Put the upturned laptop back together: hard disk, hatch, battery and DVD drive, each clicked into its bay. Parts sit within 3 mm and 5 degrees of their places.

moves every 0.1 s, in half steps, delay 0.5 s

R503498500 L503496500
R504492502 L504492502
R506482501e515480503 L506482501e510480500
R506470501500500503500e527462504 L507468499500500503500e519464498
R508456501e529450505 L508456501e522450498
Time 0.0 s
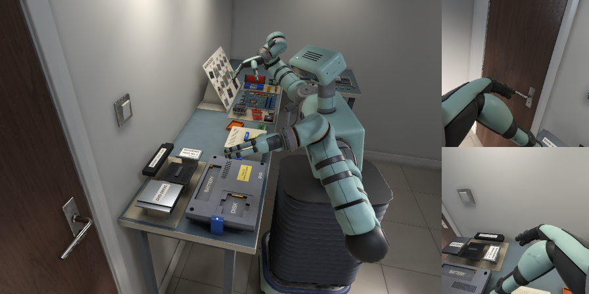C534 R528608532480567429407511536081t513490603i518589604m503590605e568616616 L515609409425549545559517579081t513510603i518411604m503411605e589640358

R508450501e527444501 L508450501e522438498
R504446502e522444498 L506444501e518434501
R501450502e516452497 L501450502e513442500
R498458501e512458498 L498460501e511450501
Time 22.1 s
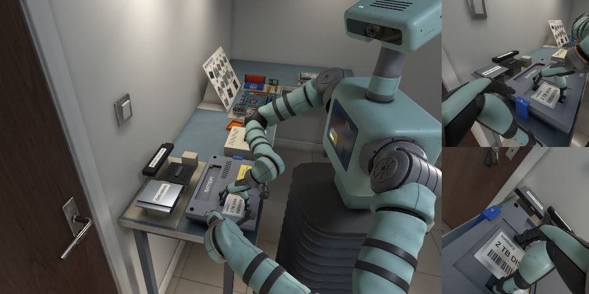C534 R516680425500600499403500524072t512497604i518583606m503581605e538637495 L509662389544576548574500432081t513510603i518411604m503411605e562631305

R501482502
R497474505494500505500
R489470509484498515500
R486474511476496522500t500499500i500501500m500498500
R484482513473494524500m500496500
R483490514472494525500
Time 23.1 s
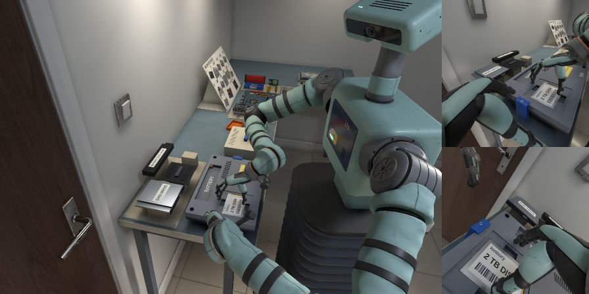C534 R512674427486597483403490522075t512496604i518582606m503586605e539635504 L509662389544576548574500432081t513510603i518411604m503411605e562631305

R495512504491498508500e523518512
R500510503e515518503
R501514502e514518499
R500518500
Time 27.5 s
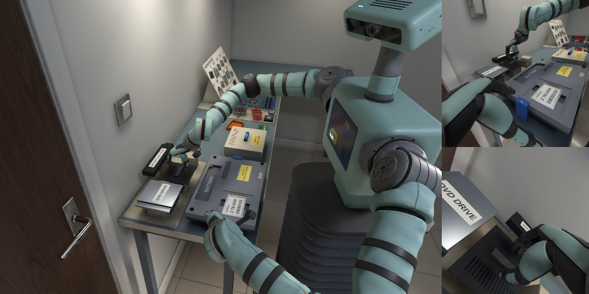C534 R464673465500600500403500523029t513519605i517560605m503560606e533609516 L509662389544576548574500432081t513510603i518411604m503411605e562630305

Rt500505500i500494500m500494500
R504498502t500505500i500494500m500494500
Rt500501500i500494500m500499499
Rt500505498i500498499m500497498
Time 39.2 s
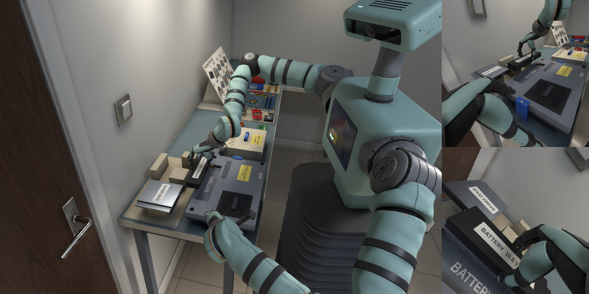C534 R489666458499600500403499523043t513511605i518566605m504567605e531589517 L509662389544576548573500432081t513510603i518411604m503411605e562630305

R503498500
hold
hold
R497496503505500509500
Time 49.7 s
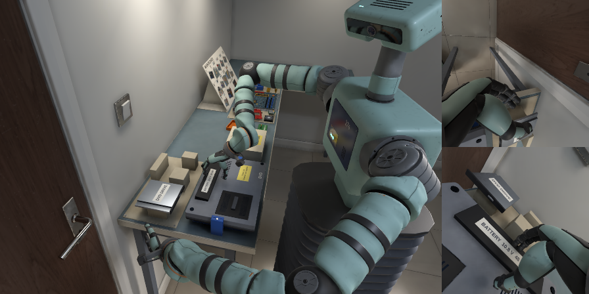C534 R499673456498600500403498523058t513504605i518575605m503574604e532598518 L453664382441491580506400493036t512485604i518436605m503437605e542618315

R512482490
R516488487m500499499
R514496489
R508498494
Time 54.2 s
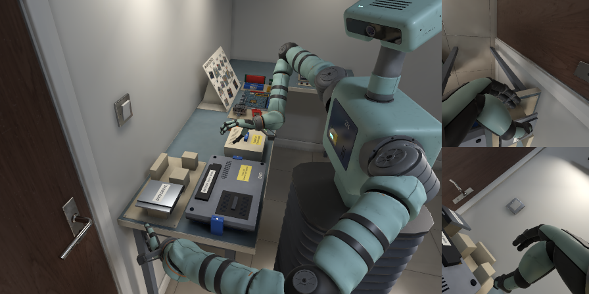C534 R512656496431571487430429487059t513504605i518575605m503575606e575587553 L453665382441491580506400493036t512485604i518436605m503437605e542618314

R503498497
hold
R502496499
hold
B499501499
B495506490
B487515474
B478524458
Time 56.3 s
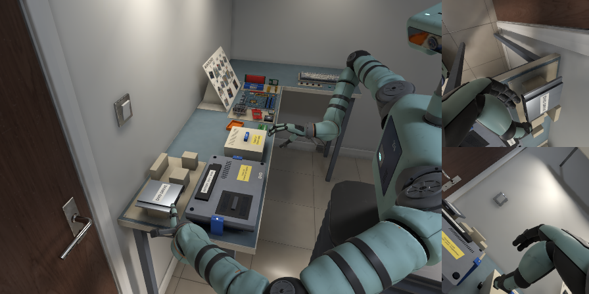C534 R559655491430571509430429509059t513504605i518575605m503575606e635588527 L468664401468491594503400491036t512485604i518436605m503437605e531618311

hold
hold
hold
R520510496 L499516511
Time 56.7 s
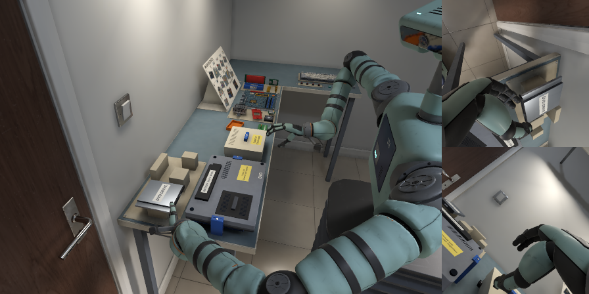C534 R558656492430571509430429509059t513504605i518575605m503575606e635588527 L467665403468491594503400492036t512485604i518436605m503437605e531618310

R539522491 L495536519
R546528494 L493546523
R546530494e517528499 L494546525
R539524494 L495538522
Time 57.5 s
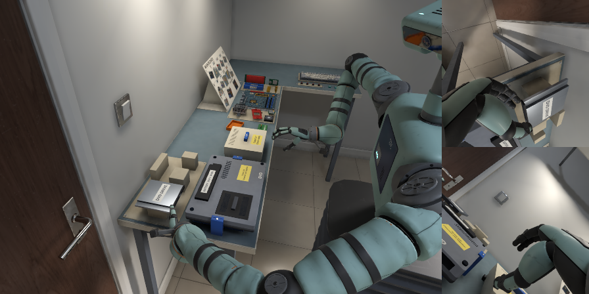C534 R566661491430571509430429509059t513504605i518575605m503575606e638592527 L466673407469491595503400492036t512485604i518436605m503437605e532627319

hold
hold
hold
L499494498
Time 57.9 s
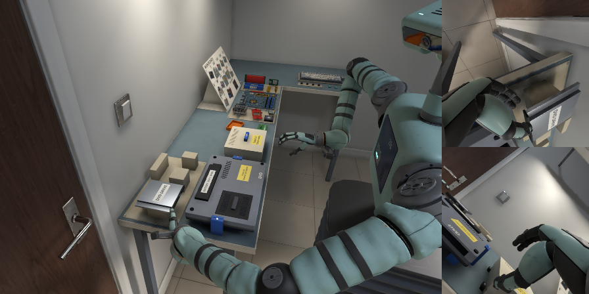C534 R571665490430571509430429509059t513504605i518575605m503575606e639594527 L465679410469491595503400492036t512485604i518436605m503437605e532630323

hold
hold
hold
L497494513t501499500i500501500m500501500
L493494526t501491499i500505499m500503499
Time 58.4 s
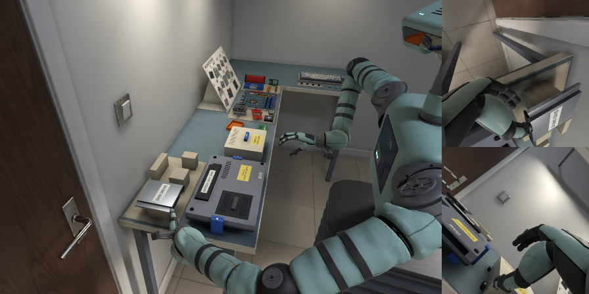C534 R571665490430571509430429509059t513504605i518575605m503575606e639594527 L465679410468491594503400492036t512485604i518436605m503437605e532630323

L491494533t500498500i500502500m500502500
L491494533t500495500i500503500m500502500
L493496526t501484496i500510498m500506498
L495494517t500498500i500501500m500501500
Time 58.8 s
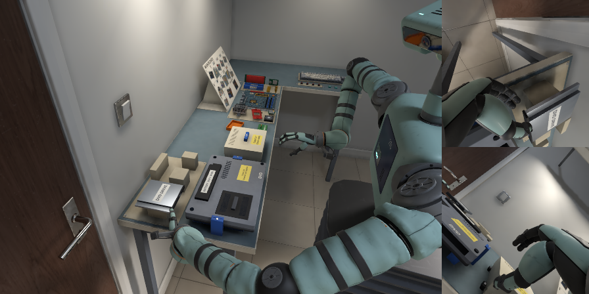C534 R571665490430571509430429509059t513504605i518575605m503575606e639594527 L464678411468491594503400492036t512485604i518436605m503437605e532630325

L498494507t501488497i500508498m500505499
Lt499509502i500495501m500498501
L502496499502500499500t500508502m500498501
Lt499510502
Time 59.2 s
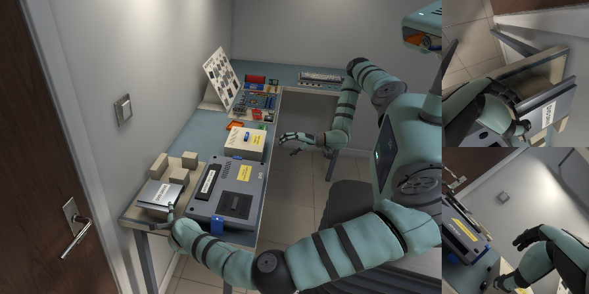C534 R571665490430571509430429509059t513504605i518575605m503575606e639594527 L462678418469491595503400492025t513478604i518441605m504440605e531630332

Lt500505501
Lt501493500i500507500m500506500
Lt502485499i501508500m500511499
Lt502484499i501508501m500511499
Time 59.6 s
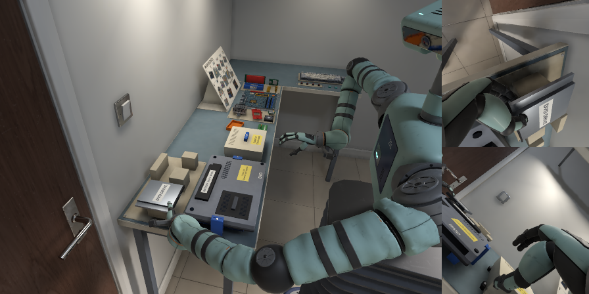C534 R571665490430571509430429509059t513504605i518575605m503575606e639594527 L461677420468491594503400491022t513477604i518442604m504441605e531630334

Lt501488499i500509500m500511498
Lt501490499i499510499m500512497
Lt501485497i499512497m500512496
Lt501478493i499513496
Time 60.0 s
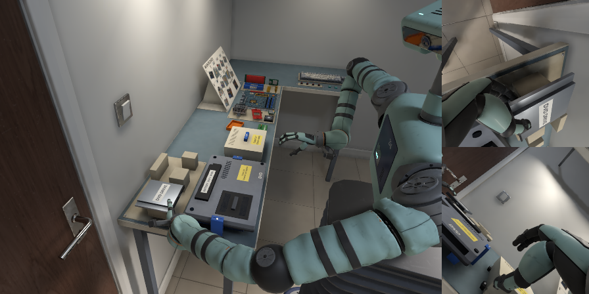C534 R571665490430571509430429509059t513504605i518575605m503575606e639594527 L461677420468491594503400491018t513476604i518445605m503445605e531630334

Lt501474490
Lt501474490
Lt500473489
hold
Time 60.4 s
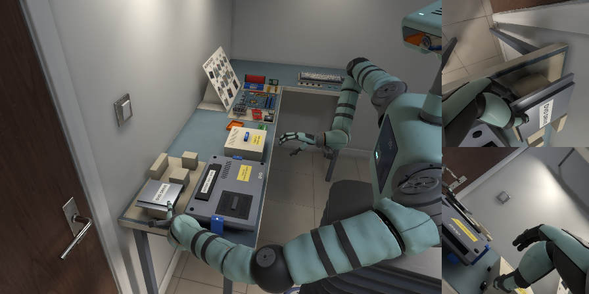C534 R571665490430571509430429509059t513504605i518575605m503575606e639594527 L461677420468491594503400491008t514472606i518451606m503451606e531630334

hold
R500502497 L504480499
R502506496 L508460501
R503508497 L517440502
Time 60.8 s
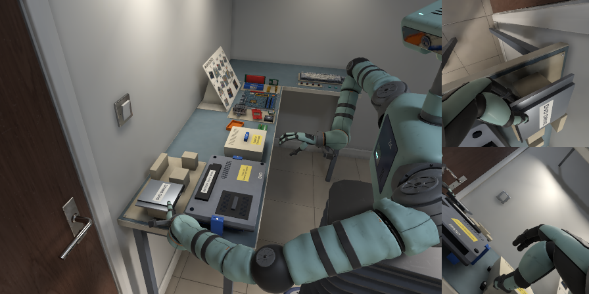C534 R571665490430571509430429509059t513504605i518575605m503575606e639594527 L461677420468491594503400491007t513470606i519450606m502450606e531630334

R503512497 L531426506
R502512496 L560440514500500503500
R502512499e502516499 L588464524
R502510499e506518498 L604482527501502502500
R502510499e499514498 L607492527501502502500e476386560
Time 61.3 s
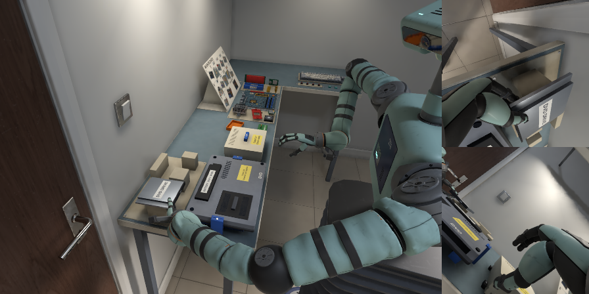C534 R571666490430571509430429509059t513504605i518575605m503575606e639596527 L463670420468491594503400492007t513470606i519450607m502450606e528624329

R503510500e494512499 L604498524e491418562
R502504499e494508499 L603496522500502503500e497444564
R502502496 L603498522e499466560
R502502496 L604498524500500503500
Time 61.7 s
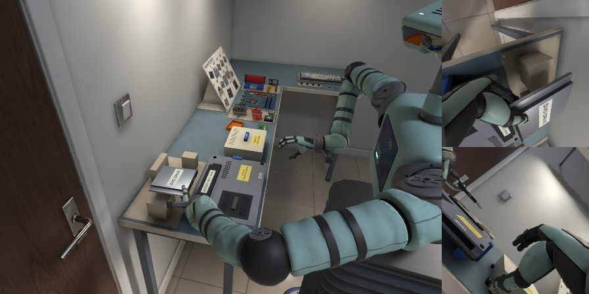C534 R571670490430571509430429509059t513504605i518575605m503575606e639599527 L480662425468490594504400491007t513470606i519450607m502450606e522600328

L604496524501500504500
L604496524
L604498524500502503500e511506568
L603498525501502504500e514510571
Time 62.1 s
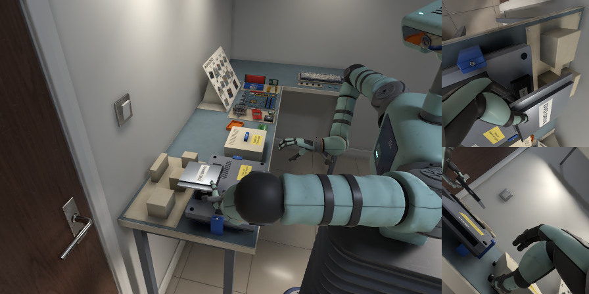C534 R571672490430571509430429509059t513504605i518575605m503575606e638601527 L502662430468490594505401491007t513470606i519450607m502450606e520586342

L604498524e518522570
L603500522501500502500e523526574
L602508521501500502500e529538574
L600520519e526562558
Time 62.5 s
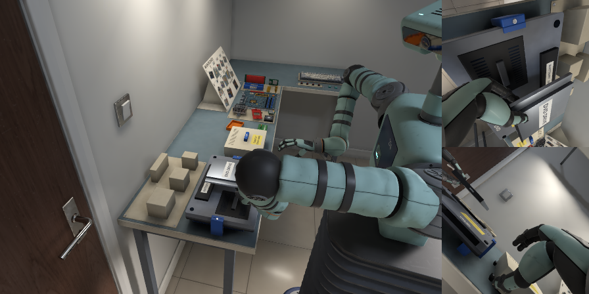C534 R571672490430571509430429509059t513504605i518575605m503575606e638601527 L525662435469490594507401492007t513470606i519450607m502450606e522585356

L598526519e524592532
L595530519e524610514
L584532515e529610505
L570536510e533602496
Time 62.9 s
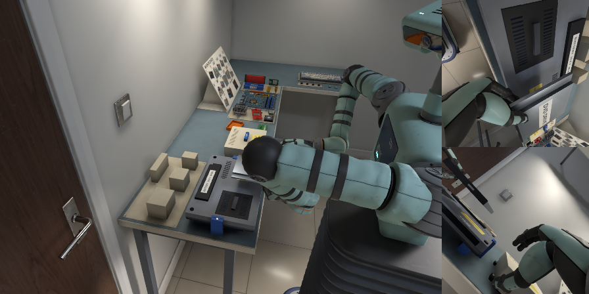C534 R571672490430571509430429509059t513504605i518575605m503575606e638601527 L548664441469489594509401491007t513470606i519450607m502450606e527591372

L543542506e529586485
L521546504e521570475
L506538501e514552473
L499526498e508534478
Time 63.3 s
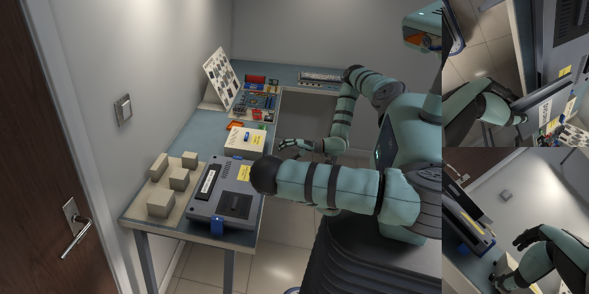C534 R571672490430571509430429509059t513504605i518575605m503575606e638601527 L568671445469489594509401491007t513470606i519450607m502450606e533612377

L497514497
hold
hold
hold
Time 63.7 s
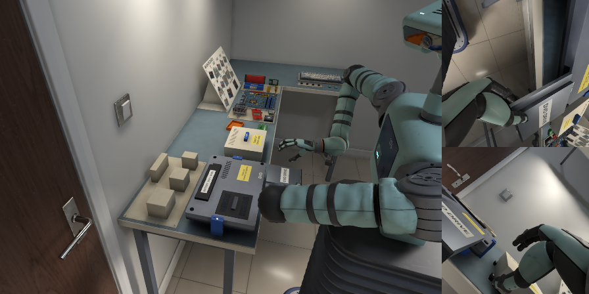C534 R571672490430571509430429509059t513504605i518575605m503575606e638601527 L574680447469489594509401491007t513470606i519450607m502450606e538628372

L499496496502500499500e498506488
L495494494505500496500e497512477
L493496495e497512477
L492498499e499512480
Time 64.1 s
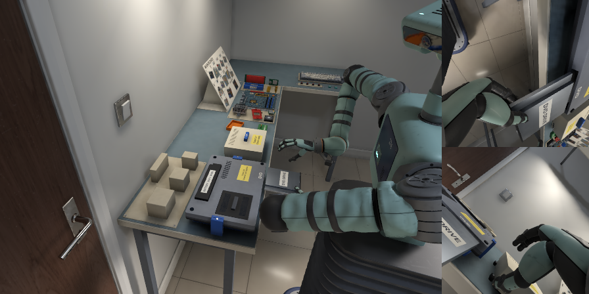C534 R571672490430571509430429509059t513504605i518575605m503575606e638601527 L574683447469489594509401491007t513470606i519450607m502450606e538630371

L493496501e501512482
L494496499e499510483
L493496501e500510484
L492498499e500510484
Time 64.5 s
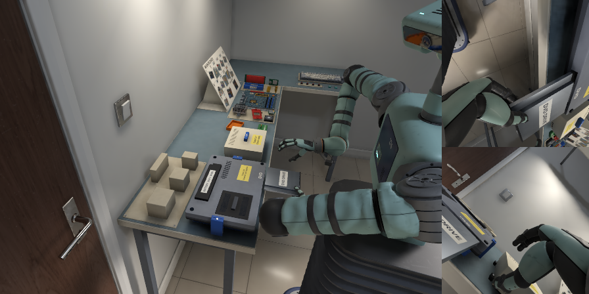C534 R571672490430571509430429509059t513504605i518575605m503575606e638601527 L573682446469488594507401490007t513470606i519450607m502450606e538632367

L489498499e498504488
L487496500e498498494
Le499498498
L488498502
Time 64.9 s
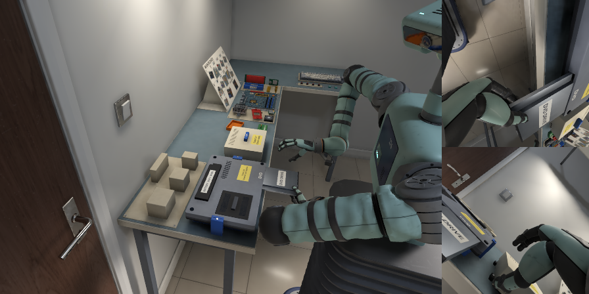C534 R571672490430571509430429509059t513504605i518575605m503575606e638601527 L571682447469488594507401490007t512470606i519450607m502450606e538635363

hold
hold
L497496500
L506496498
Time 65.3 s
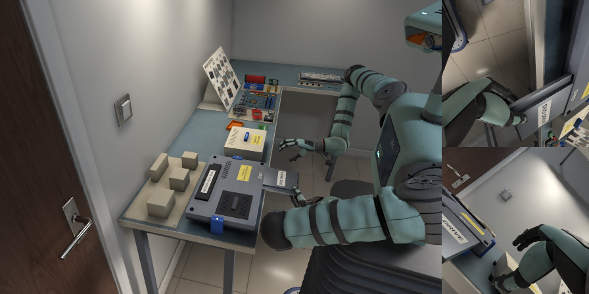C534 R571672490430571509430429509059t513504605i518575605m503575606e638601527 L571682447469488594507401490007t511470606i519450607m502450606e538635362

L513498494
L519498492
L516496495
hold
hold
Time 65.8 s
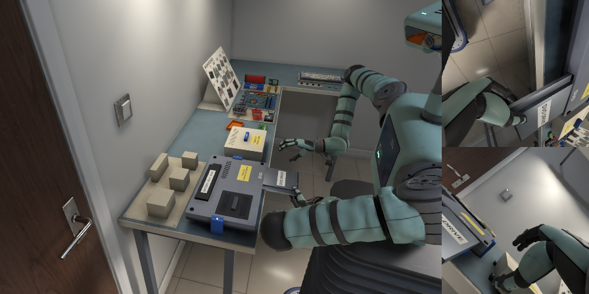C534 R571672490430571509430429509059t513504605i518575605m503575606e638601527 L571682447469488594507401490007t511470606i519450607m502450606e538636362

hold
hold
hold
hold
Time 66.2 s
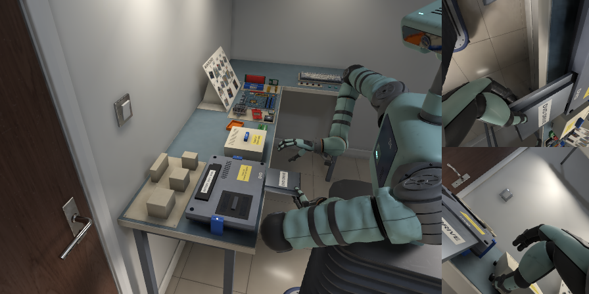C534 R571672490430571509430429509059t513504605i518575605m503575606e638601527 L574682446469488594507401490007t512470606i519450607m502450606e539637362

L500498497
hold
hold
hold
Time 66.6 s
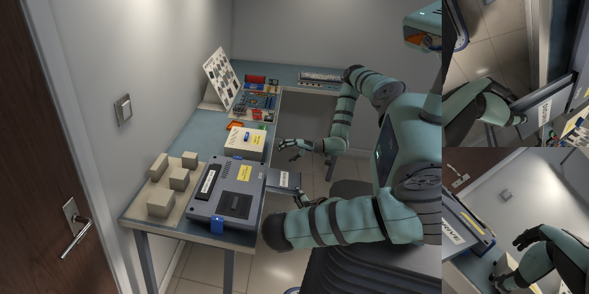C534 R571672490430571509430429509059t513504605i518575605m503575606e638601527 L574682446469488594507401490007t512470606i519450607m502450606e539637362

L497496500502502499500
L494496499500502497500
L492496499
L492496499502500499500
L492498499
L494498499
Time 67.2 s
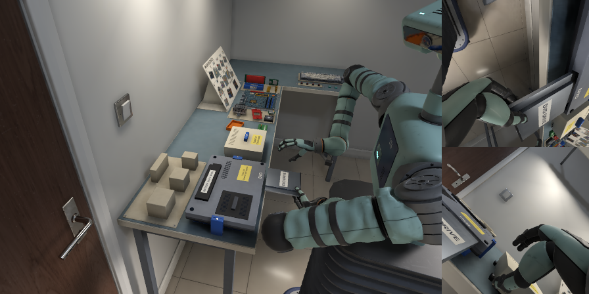C534 R571672490430571509430429509059t513504605i518575605m503575606e638601527 L573683446469488594507401489007t512470606i519450607m502450606e539637362

L494496499
L493496501
L493496501
L494496499e495492504
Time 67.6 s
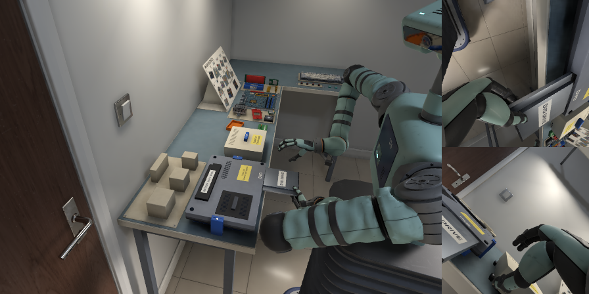C534 R571672490430571509430429509059t513504605i518575605m503575606e638601527 L571683446470488594505401489007t512470606i519450607m502450606e538636361

L496498498
hold
hold
hold
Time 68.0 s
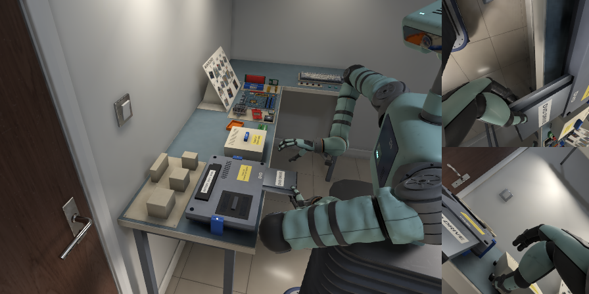C534 R571672490430571509430429509059t513504605i518575605m503575606e638601527 L570682447470488595505401489007t512470606i519450607m502450606e537636360

R500498490 L490496500
R496498480501502502500 L477496503501500502500
R494500467 L464496506
R491504451 L455496508
R484504439e464546490 L452496508e485478494
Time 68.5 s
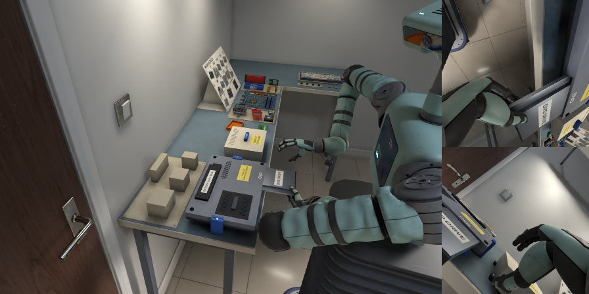C534 R571672490430571509430429509059t513504605i518575605m503575606e638601527 L569683447470488594505401489007t512470606i519450607m502450606e537635361

R479506429e457554485 L454496506
R471504426e455560480 L459496507
R467502427e454558475 L468496505
R464502439e457548475 L477496503
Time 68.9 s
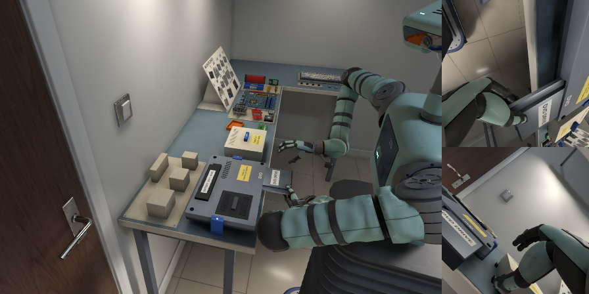C534 R569673485430570510430429509059t513504605i518575605m503575606e635607526 L563682449470488594506401489007t512470606i519450607m502450606e535632359

R465500454e462534479 L484496503
R481498474
R495496491 L499496498
hold
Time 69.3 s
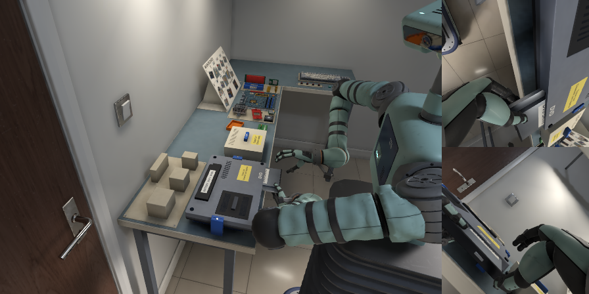C534 R564675470430570510430429509059t513504605i518575605m503575606e625620522 L553683451470488594506401489007t512470606i519450607m502450606e532628358

hold
hold
R494496489 L500498497500500500500t499495498i499510497m501508497
R486496483 L502498496t500498499i500503499m500503499
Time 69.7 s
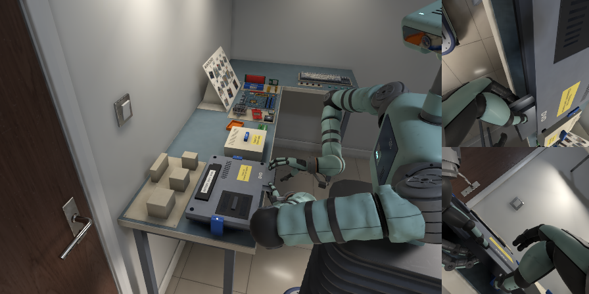C534 R557675462430570510430429509059t513504605i518575605m503575606e620625519 L550682452470488594506401489007t512470606i519450607m502450606e532628358

R484496490 L503496495t500500499i500499500m500499500
R485496497 L505496491t500499500i500498500m500498500
R486498501 L511498481t500501500i500498500m500498500
R483498501 L517500471t500502500i500498500m500498500
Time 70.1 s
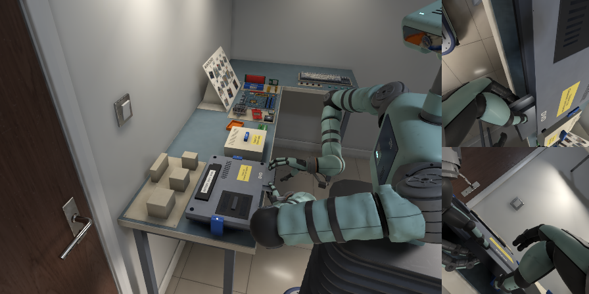C534 R557675462430570510430429509059t513504605i518575605m503575606e619625518 L550682452470488594506401489007t512470606i519450607m502450606e531628358

R478496502 L522500464t500506499i500495499m500495499
R473496504e480488501 L523502458t501510498i499492499m501491498
R471498505 L526500453t501514498i499488499m501487499
R474496503t500502500 L529494451t501515499i499486499m501484499
